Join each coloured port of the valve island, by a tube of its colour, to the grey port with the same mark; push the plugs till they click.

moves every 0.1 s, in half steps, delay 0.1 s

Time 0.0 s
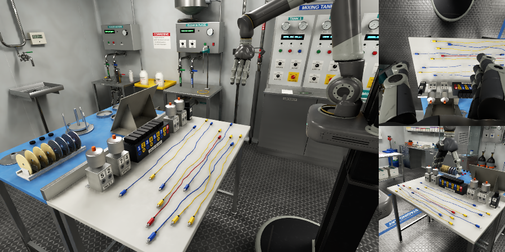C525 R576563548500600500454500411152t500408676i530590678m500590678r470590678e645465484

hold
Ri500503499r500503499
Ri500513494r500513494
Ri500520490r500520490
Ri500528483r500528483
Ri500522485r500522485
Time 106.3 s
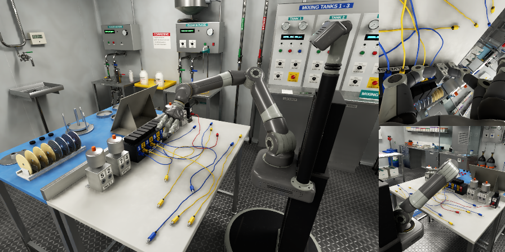C525 R468628493462574444511444418024t500475658i530624657m500523660r470625657e590565552

R508494427517470508500
R509496424516470506500
R507500425516470506500
R505504426517470508500
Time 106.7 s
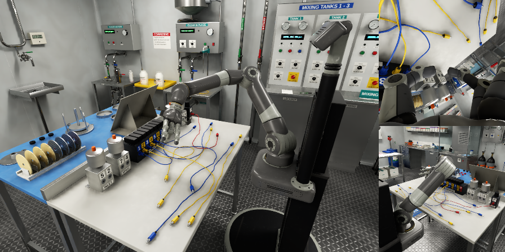C525 R470627477471579446534456417024t500475658i530624657m500523660r470625657e583563546

R507506425517470508500
R508506427517470508500
R506510428517470508500
R506514428516470506500
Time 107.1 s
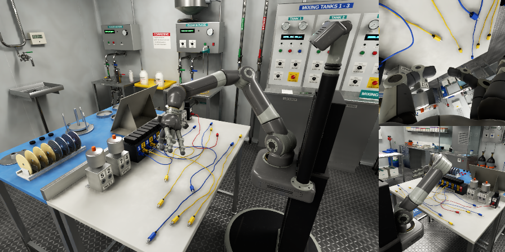C525 R472628460479584451555469423024t500475658i530624657m500523660r470625657e575561538

R506518428516468506500
R506520428517468508500
R507526430517470508500
R505530430517470508500
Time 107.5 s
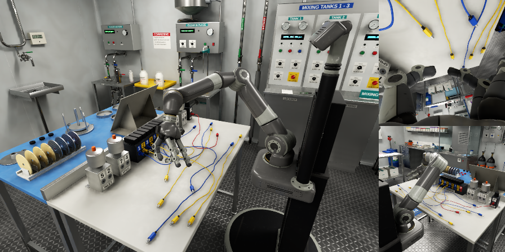C525 R474632444485589458574482436024t500475658i530624657m500523660r470625657e565562528

R507540430515470509500
R507552430515474509500
R505560441511482506500
R505562456505490502500
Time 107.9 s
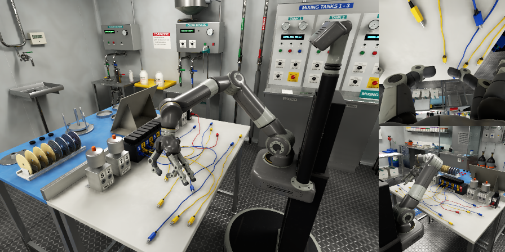C525 R475642429488593466588494453024t500475658i530624657m500523660r470625657e556564518

R504550479501496502500e476520495
R501534493
R500516500
R500504500
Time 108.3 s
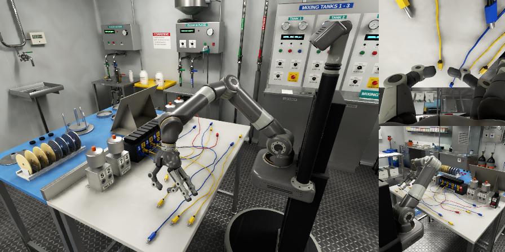C525 R476653422489594468590496457024t500475658i530624657m500523660r470625657e551568515

hold
hold
R498510496500498500500t500504500m500496500
R497524493500496500500t500502499i500499501m500498499r500499501
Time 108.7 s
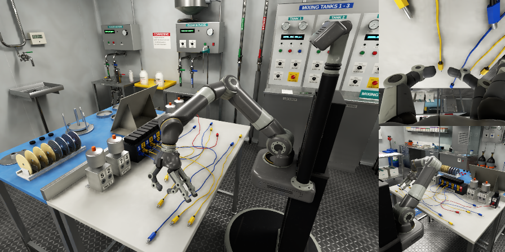C525 R476654422488594467590496457024t500475658i530624657m500523660r470625657e550568515

R494532492500494500500t500504499i500496504m500495498r500495505
R495532493500494500500t500500499i500501500m500499500r500500501
R498528494t500501499i500498502m500497499r500498502
R499524498t500501501i500501499m500500502r500502498
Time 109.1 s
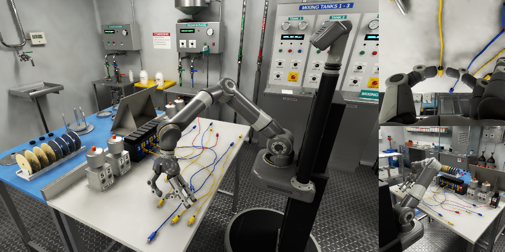C525 R475661421490594467592496461018t500478657i530624658m500519659r470623658e547571514

R500516500t500501500m500499500r500501499
R500512500t500501501i500502498m500500501r500503497
Ri500503497
hold
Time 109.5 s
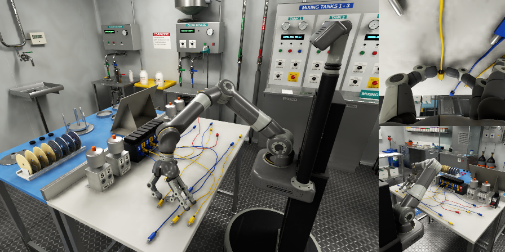C525 R474663420491594467592494461016t500479658i530624658m500518660r470622659e545573514

Ri500503497r500504496
hold
Rt500504500i500501499m500496500r500503497
Rt500505500i500499500m500495500
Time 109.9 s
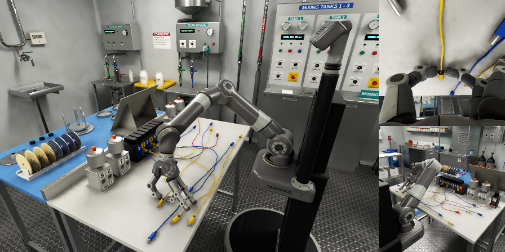C525 R474663420491594467592495461016t500479658i530625656m500518660r470622659e545573514

Rm500495500
Rt500504500m500495500
Rt500503500m500495500
Rt500504500m500495500
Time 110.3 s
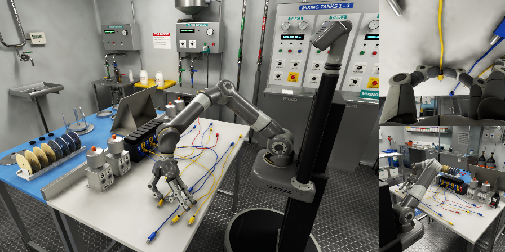C525 R475663420492594467592494461005t500484658i530624657m500512660r470621660e545574514

Rt500504500m500495500
Rt500499500m500499500
Rt500502499i500499501m500496498r500502498
R500506500i500496504m500495497r500498501
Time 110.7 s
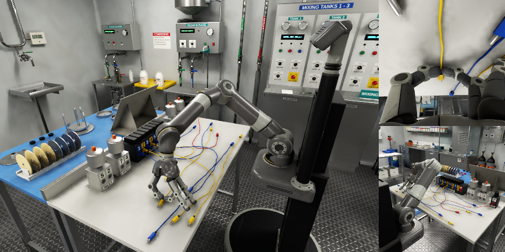C525 R475663420492594467592494461001t500486658i530624658m500510661r470621660e545574514

Ri500494506r500496503
Ri500492507r500497503
R498504501i500491508r500499501
R499492503
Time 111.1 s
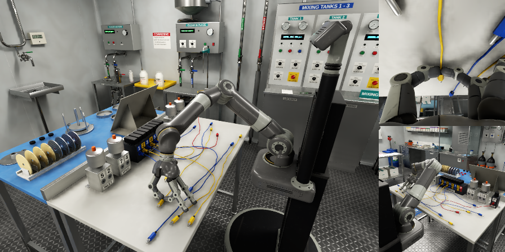C525 R475663420492594467592494461000t500486658i530624658m500509660r470614666e545574514

R500482504i500490508
R500484504
hold
Ri500496503m500497498
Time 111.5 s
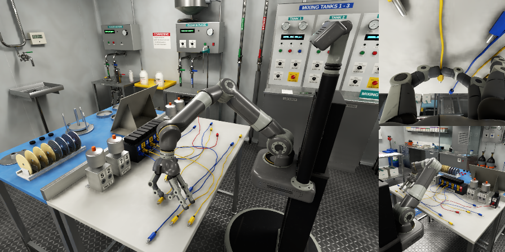C525 R475661421490594467592496461000t500486658i530615665m500509660r470615665e547572514

Rr500501499
R500496504i500497502
R503478523m500496498
R506458545t500503498i500497502m500495497r500501499
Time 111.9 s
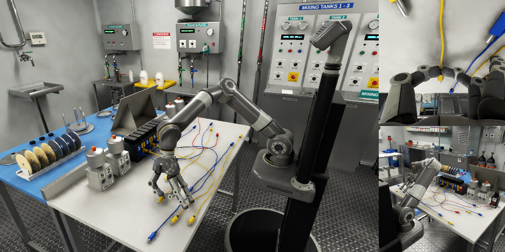C525 R475660422490594467592496461000t500486658i530613667m500509660r470613667e547571514

R509456566497506499500i500497502m500496498
R509468577497516499500i500496502
R508480575497522497500i500496502m500495498r500502498
R508486564496528495500i500496503m500496498r500502498
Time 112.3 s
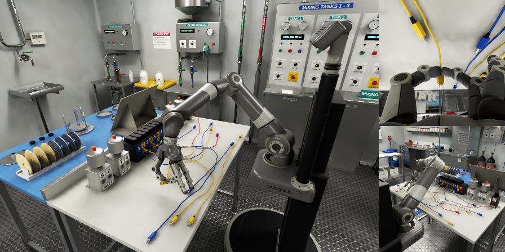C525 R476651437487593467588495453000t500486658i530609669m500508660r470611669e556566522

R505492559496530495500t500502499i500497502m500497498r500503497
R506494554495530498500m500496498e540486527
R506494554495530498500t500503498m500495497r500505497
R505498557496528495500i500497502r500503498
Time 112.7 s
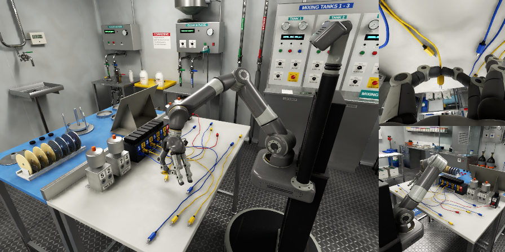C525 R478650450482592466575491434000t500486658i530605671m500508660r470608670e566561529

R504498555496528495500t500504498i500495503m500494496r500502499
R504498555495530498500i500495503m500493496r500499501
R505498557495530498500t500505498r500498501
R505498557497530497500i500498501
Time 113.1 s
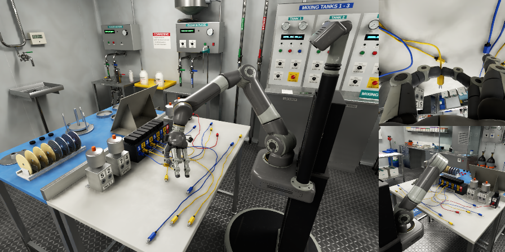C525 R478649462476592467558487420000t500486658i530601674m500508660r470610669e575558533

R502500556497530497500i500498501m500492496r500499501
R503500553496530495500r500496502
R502500556495530498500
R502502556495530498500
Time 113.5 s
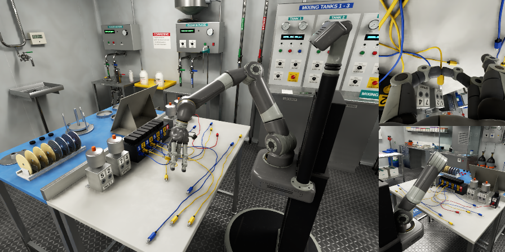C525 R479649475471591470537482409000t500487658i530599675m500508660r470606671e583555534

R502502556497530497500i500499500r500496502
R499500555495530498500r500495502
R499502555495530498500
R500502556495530498500i500497501r500495502
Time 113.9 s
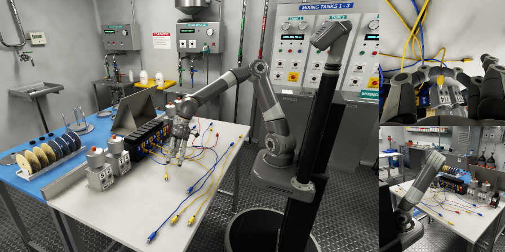C525 R479649487466590474514477404000t500487658i530598675m500508660r470600674e590552534

R499502555497530497500r500495502
R499502555496530495500
R498504555495530498500
R496504556495530498500
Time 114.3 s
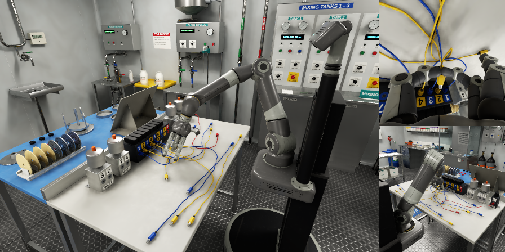C525 R479650500463590479491474404000t500487658i530595676m500508660r470595676e594550532

R495504554497530497500
R493504555497528497500
R490506563497528497500
R483508568497528497500
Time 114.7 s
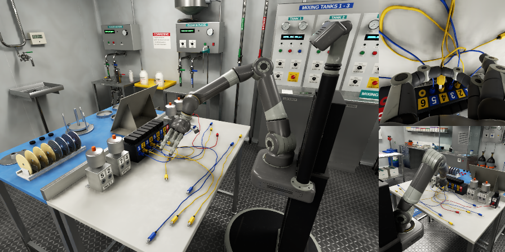C525 R477651512460590484469471410000t500487658i530595676m500508660r470595676e595549531

R475508563497518499500
R472508551497508499500
R474506535500504500500t500504498m500494496
R478502516t500502498i500501500m500496497r500501500
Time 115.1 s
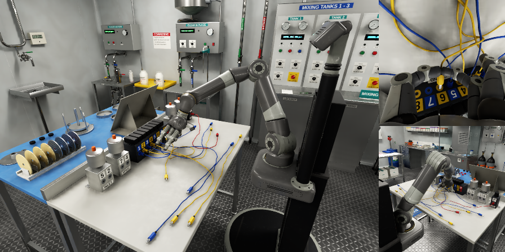C525 R472653526460591486458469415000t500487658i530595676m500508660r470595676e592552535

R489498505t500502499i500504498m500497498r500504498
Ri500507496r500507497
R501500502i500508496r500508496
Ri500507496r500507496
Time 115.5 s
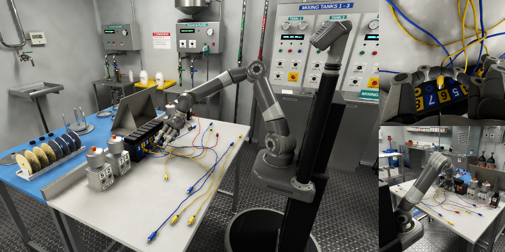C525 R470653527460591487458469415000t500486658i530600674m500508660r470600674e589554536

hold
Ri500503498r500504498
hold
R500498500498500501500
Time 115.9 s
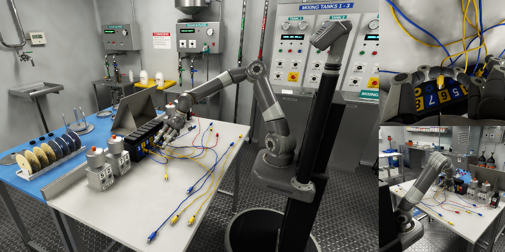C525 R470653527459591487458469415000t500486658i530605671m500508660r470606670e589554536

R500496500492498501500
R499498503486498502500
R499500503479496502500
R501500502471494504500
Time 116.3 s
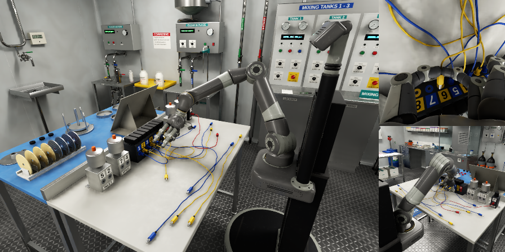C525 R469652527459589480459462417000t500486658i530606670m500508660r470607670e590555540

R500500504467494505500
R501500506466494506500m500496498r500499500
R499500503466494506500t500503498i500498502m500495497r500497502
R500500504469494504500i500495503m500494497r500495503
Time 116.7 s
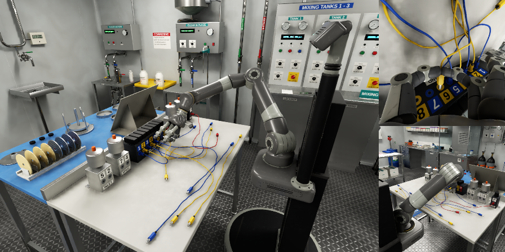C525 R469652527457580457465442427000t500486658i530606670m500508660r470606670e593566555

R499502503474494505500i500493504m500495497r500493504
R498500501482496503500m500496498r500496502
R500500500489498500500t500502499i500501500m500497498r500500499
R500500500494500501500i500504498r500504498
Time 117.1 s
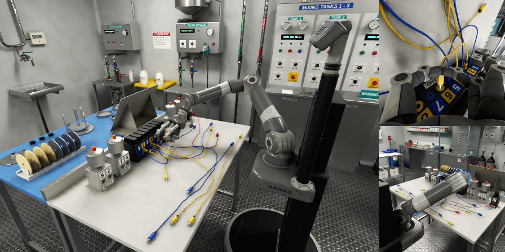C525 R469652527457570443469429437000t500486658i530600674m500508660r470600674e595578565

Ri500505497r500505497
Ri500504497r500504498
hold
hold
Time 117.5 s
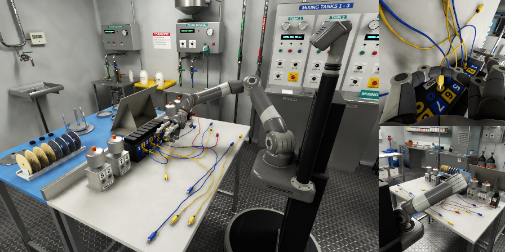C525 R469652527457569442469428438000t500486658i530605671m500508660r470605671e595580567

R497504499499498498500i500501499r500502499
R490506498499494498500
R483510496498490496500
R478510499497488493500
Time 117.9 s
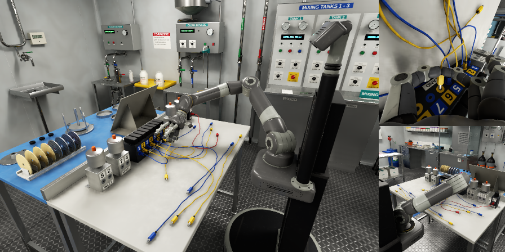C525 R468653527459569440470428438000t500486658i530606670m500508660r470607670e593581567

R478508500
R482504503
R487500505
R487500505
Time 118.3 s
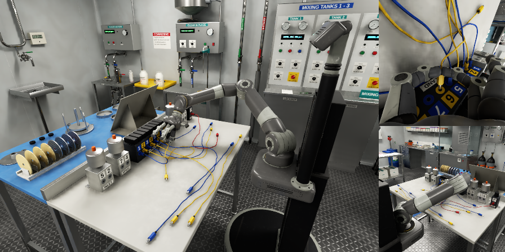C525 R464654527464569437471428437000t500486658i530606670m500508660r470607670e585585567

R489500505
R492500506
hold
Rt500503498i500500501m500496498r500499500
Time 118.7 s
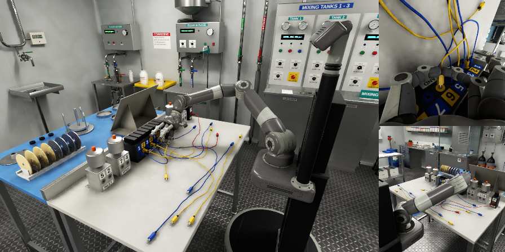C525 R462654528464569437470428437000t500486658i530606670m500508660r470607670e583586566

Ri500497502m500495497r500497502
Ri500494503m500494497r500494503
R497498503t500504497i500492504m500493496r500492504
R498496505502506506500t500505497i500493504m500492496
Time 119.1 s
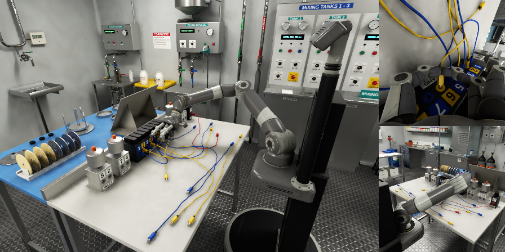C525 R462654528464569437470428437000t500486658i530602672m500508660r470603672e583586566

R498494510502514510500i500495503r500494503
R498490512503518512500i500496502
R497490514503518512500r500497502
R497492512503518512500
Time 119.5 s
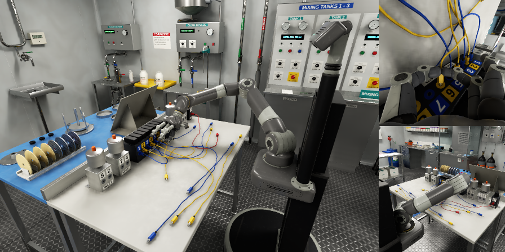C525 R462653529454568443469427439000t500486658i530596675m500508661r470596675e588584567

R496492515503516512500
R489492515501510508500
R486496513
R482498514
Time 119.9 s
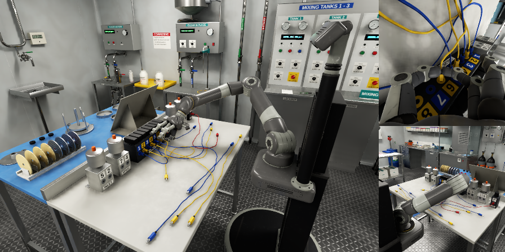C525 R461652530445565447468426441000t500486658i530596676m500509661r470595676e594581567

R478498516
hold
R481496517
hold
hold
